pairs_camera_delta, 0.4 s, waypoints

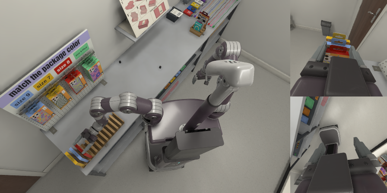R 420 -115 1405, -2 42 91, 99 -9 6, 94. L -427 334 1195, -63 76 -15, -77 -59 24, 74. Base. Camera 1435, 2 -42 -91

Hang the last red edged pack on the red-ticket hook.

R: position x=+0 y=+0 z=+0 | L: position x=+0 y=+0 z=+0 grip=-21 | base forward=+0 left=+0 turn_left=+0.0
